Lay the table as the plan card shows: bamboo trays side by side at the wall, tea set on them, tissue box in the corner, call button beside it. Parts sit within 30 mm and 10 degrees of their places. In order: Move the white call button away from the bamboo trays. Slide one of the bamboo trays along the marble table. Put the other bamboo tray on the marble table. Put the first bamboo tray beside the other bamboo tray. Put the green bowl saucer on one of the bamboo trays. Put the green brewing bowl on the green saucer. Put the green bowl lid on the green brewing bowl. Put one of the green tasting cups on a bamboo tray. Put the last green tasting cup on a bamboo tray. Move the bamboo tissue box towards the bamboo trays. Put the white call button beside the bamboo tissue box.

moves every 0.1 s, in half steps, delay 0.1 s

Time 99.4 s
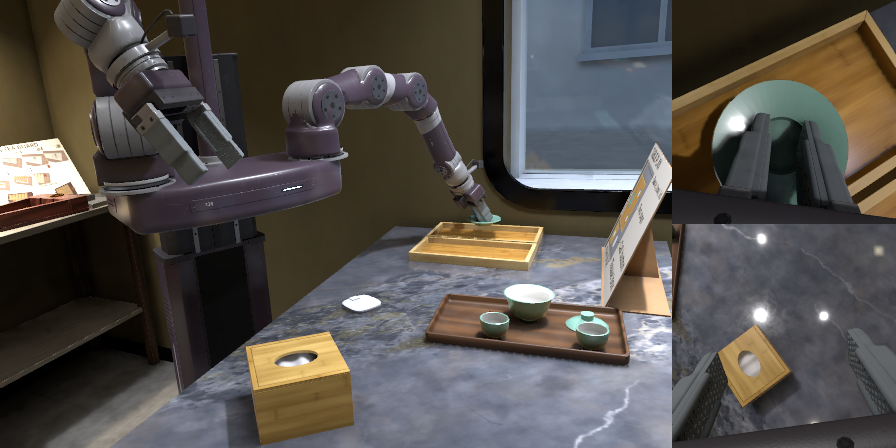C515 R462531414556582486476500403094e413441473 L605616647552581526546499411023e542518597

hold
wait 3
L499498497
hold
L499498497
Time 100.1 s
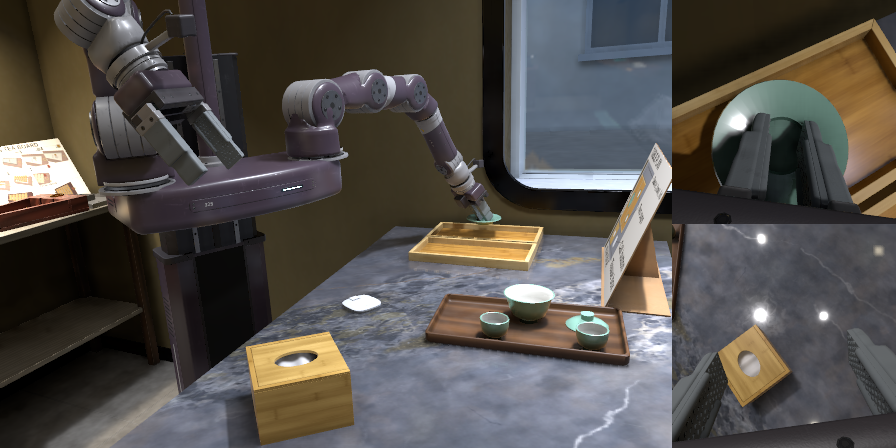C515 R462531414556582486476500403094e413441473 L606616647552581527547500412023e543518597

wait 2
L498512496
L498528496
L499534495
L498530496
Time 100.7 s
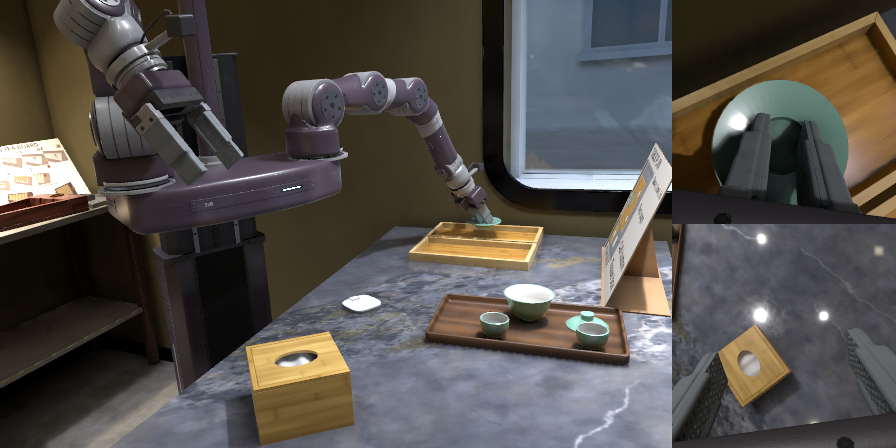C515 R462531414556582486476500403094e413441473 L605621646552581527547500411023e543523597

L498524496
L498518499
L498514499
L498512499
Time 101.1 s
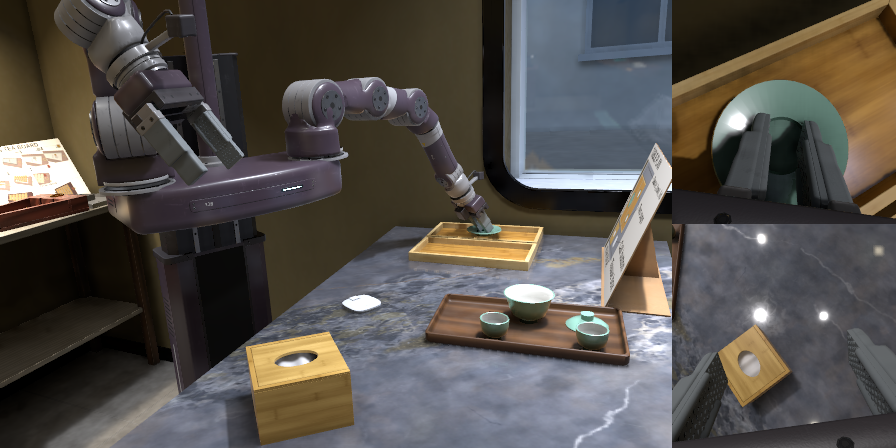C515 R462531414556582486476500403094e413441473 L605626646552581527546500411023e542528597

L499506497
L498504496
hold
hold
